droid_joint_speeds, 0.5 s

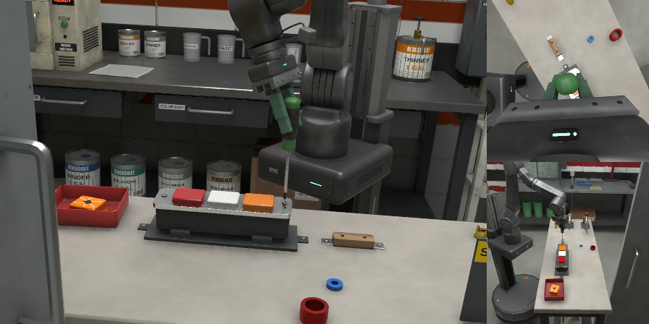R joints -17 21 90 25 68 -91, 462 153 241, -7 39 -92, 99 16 0, 33. Torso joints 527. Base. Camera 1318 695 546, -75 -56 -36, -62 79 5

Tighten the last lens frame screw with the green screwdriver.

[-0.17, 0.33, -0.41, -0.36, 0.73, -1.68, 0.79, 0.000, 0.000, 0.000, 0.000]
